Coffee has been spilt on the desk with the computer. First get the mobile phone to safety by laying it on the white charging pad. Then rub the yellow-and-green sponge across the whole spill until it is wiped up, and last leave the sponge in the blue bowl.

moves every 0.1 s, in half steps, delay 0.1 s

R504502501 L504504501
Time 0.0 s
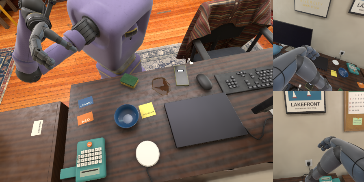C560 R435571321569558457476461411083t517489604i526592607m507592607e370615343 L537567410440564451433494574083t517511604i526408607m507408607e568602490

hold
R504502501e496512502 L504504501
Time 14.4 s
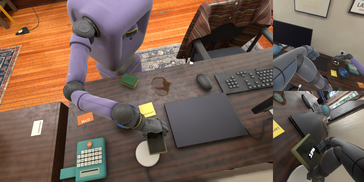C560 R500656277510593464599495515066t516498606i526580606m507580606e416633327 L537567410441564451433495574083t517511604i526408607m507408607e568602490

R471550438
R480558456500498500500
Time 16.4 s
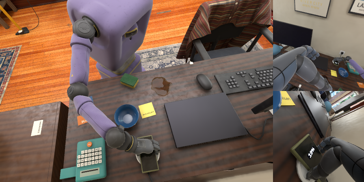C560 R494672266511593464599495516067t518498606i526580607m507580607e418637328 L537567410441564451433495574083t517511604i526408607m507408607e568602490

hold
Rt504542495
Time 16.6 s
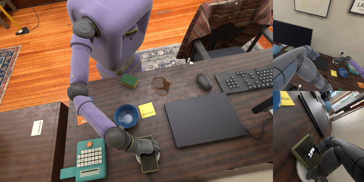C560 R494672266511593464599495516067t518498606i526580607m507580607e418637328 L537567410441564451433495574083t517511604i526408607m507408607e568602490

hold
hold
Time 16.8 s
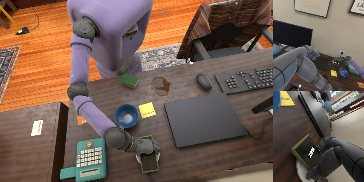C560 R494672266511593464599495516067t517498606i526580607m507580607e418637328 L537567410441564451433495574083t517511604i526408607m507408607e568602490

R502502501t503532499i500476497m500488500
Rt501511501i500492500m500496500
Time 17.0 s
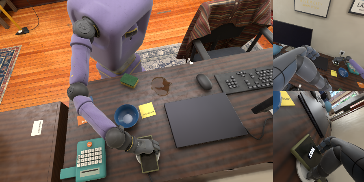C560 R494672266511593464599495516067t517498606i526580607m507580607e418637328 L537567410441564451433495574083t517511604i526408607m507408607e568602490

Rt501499500i500501500m500501500
Rt501497500i500503500m500503500
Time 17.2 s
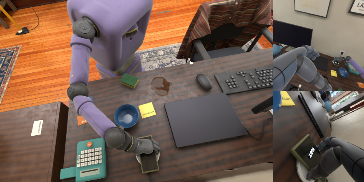C560 R494672266511593464599495516069t517496605i526581607m507581607e418637328 L537567410441564451433495574083t517511604i526408607m507408607e568602490

Rt500496500i500505500m500505500
Rt500494499i500512500m500510500
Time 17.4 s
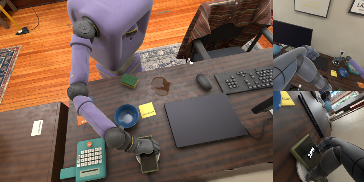C560 R494672266511593464599495516075t518493605i526583607m507583607e418637328 L537567410441564451433495574083t517511604i526408607m507408607e568602490

Ri500510500
Rt500497499i500506500
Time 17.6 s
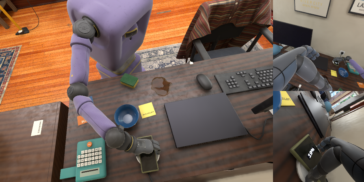C560 R494672266511593464599495516083t517490605i526591607m507591607e418637328 L537567410441564451433495574083t517511604i526408607m507408607e568602490

Ri500501500
hold
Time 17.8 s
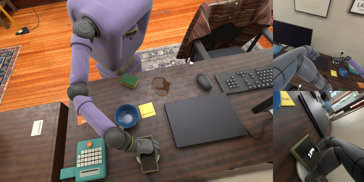C560 R494672266511593464599495516083t517489604i526592607m507592607e418637328 L537567410441564451433495574083t517511604i526408607m507408607e568602490

hold
hold
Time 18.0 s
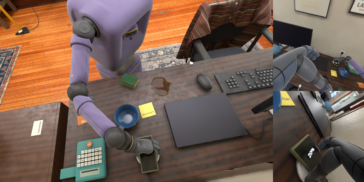C560 R494672266511593464599495516083t517489604i526592607m507592607e418637328 L537567410441564451433495574083t517511604i526408607m507408607e568602490

hold
hold
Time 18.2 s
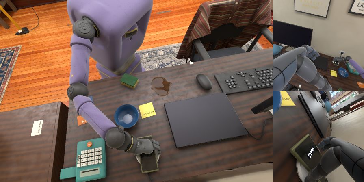C560 R494672266511593464599495516083t517489604i526592607m507592607e418637328 L537567410441564451433495574083t517511604i526408607m507408607e568602490

R502484504
R502460507
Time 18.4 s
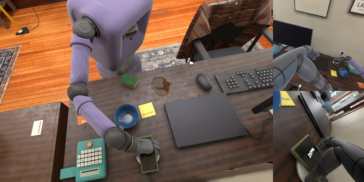C560 R494670266511593464599495516083t517489604i526592607m507592607e418637328 L537567410441564451433495574083t517511604i526408607m507408607e568602490

R500438516500498500500
R495430530500494500500
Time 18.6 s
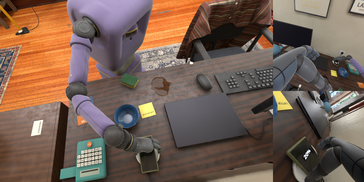C560 R494663267511593464598495517083t517489604i526592607m507592607e417635327 L537567410441564451433495574083t517511604i526408607m507408607e568602490

R489436553503486500500
R483450575504480501500
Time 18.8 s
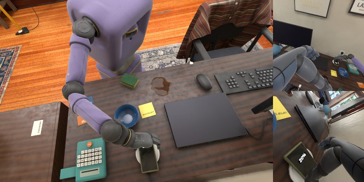C560 R492656273513593465597494522083t517489604i526592607m507592607e413632327 L537567410441564451433495574083t517511604i526408607m507408607e568602490

R480474591504474501500
R476492598506472500500
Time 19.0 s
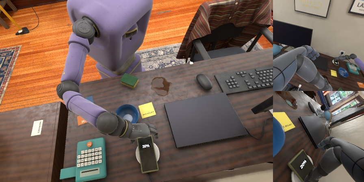C560 R490652283516593467595494531083t517489604i526592607m507592607e406631327 L537567410441564451433495574083t517511604i526408607m507408607e568602490

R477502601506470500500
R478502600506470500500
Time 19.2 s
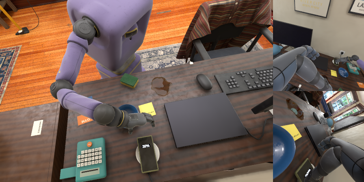C560 R487652294520594471591494541083t517489604i526592607m507592607e399630329 L537567410441564451433495574083t517511604i526408607m507408607e568602490

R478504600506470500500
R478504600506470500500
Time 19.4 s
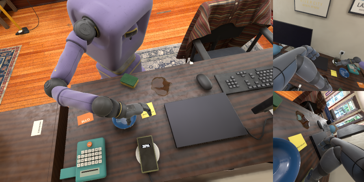C560 R485652305523594474586493551083t517489604i526592607m507592607e393628330 L537567410441564451433495574083t517511604i526408607m507408607e568602490

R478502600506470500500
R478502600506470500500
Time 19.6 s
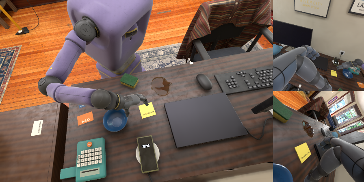C560 R482652316526594479579492560083t517489604i526592607m507592607e388625332 L537567410441564451433495574083t517511604i526408607m507408607e568602490

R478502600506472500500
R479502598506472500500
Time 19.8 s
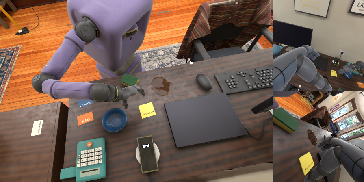C560 R479652327528594483572491568083t517489604i526592607m507592607e384620333 L537567410441564451433495574083t517511604i526408607m507408607e568602490

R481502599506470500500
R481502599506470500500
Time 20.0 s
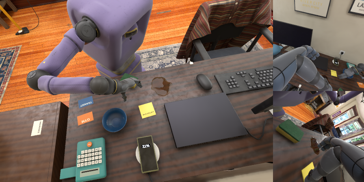C560 R477652335530594487566490574083t517489604i526592607m507592607e382619334 L537567410441564451433495574083t517511604i526408607m507408607e568602490

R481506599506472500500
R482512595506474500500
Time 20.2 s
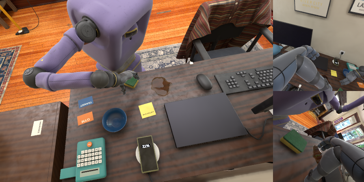C560 R474652349532595493556488582083t517489604i526592607m507592607e380614336 L537567410441564451433495574083t517511604i526408607m507408607e568602490

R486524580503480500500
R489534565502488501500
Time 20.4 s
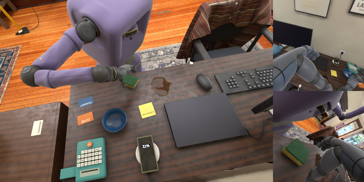C560 R472655359533594496549487586083t517489604i526592607m507592607e379613336 L537567410441564451433495574083t517511604i526408607m507408607e568602490

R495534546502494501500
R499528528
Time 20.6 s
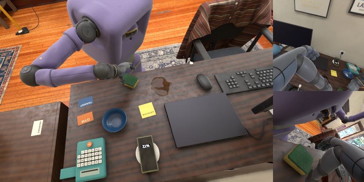C560 R471658364532595497547487587083t517489604i526592607m507592607e379613336 L537567410441564451433495574083t517511604i526408607m507408607e568602490

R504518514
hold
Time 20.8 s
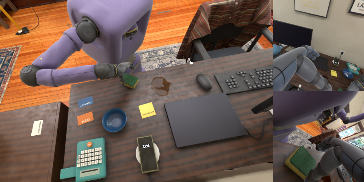C560 R470660365532595497547486587083t517489604i526592607m507592607e379613336 L537567410441564451433495574083t517511604i526408607m507408607e568602490

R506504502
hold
